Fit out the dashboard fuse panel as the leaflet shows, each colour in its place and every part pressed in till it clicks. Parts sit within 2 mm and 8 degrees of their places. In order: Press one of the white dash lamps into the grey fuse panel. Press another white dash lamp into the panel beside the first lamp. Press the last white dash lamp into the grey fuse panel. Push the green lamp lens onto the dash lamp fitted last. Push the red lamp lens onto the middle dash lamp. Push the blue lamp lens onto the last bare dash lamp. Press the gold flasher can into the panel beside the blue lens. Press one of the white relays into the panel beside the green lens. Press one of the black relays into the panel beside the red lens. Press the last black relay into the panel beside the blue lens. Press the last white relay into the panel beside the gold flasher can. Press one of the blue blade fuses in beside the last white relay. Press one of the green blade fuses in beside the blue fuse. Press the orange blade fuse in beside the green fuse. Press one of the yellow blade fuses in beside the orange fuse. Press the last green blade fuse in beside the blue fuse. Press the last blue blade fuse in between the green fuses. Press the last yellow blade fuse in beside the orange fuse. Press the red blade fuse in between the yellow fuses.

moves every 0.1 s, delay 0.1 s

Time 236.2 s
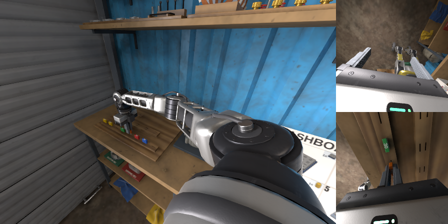C533 R446615380500600500554500584008e507556342 L395542201500600500553500585110e427491136 E442532

R539479502
R550487502
R553490502
R553493502
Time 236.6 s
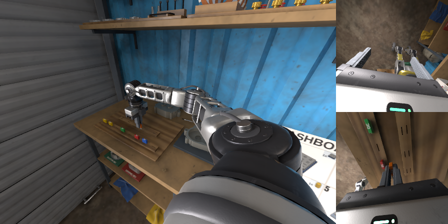C533 R466606380500600500554500584008e530551346 L395542201500600500553500585110e426491136 E442532

R553494502
R553494502
R553494502
R553495502
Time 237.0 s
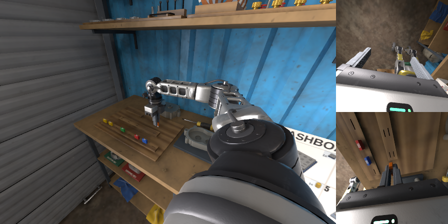C533 R490604381500600500554500584008e551544343 L395542201500600500553500585110e426491136 E442532

R553496502500501500500
R553496502
R553496502
R554496502
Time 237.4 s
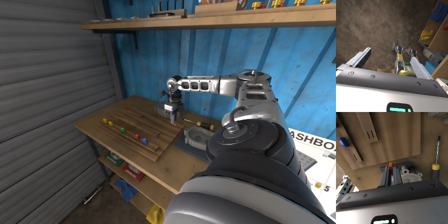C533 R510602382500600500555500584008e563536338 L395542201500600500553500585110e426491136 E442532

R553496502
R553497503
R553497503e519486481
R554497502
